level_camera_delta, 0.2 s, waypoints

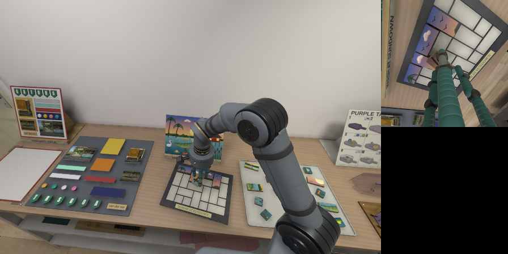R 45 702 424, 1 100 -1, 82 -1 -57, 49. Base. Camera 777, 0 67 74, 100 0 0

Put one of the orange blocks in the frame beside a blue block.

R445502516501482500496 B500500500
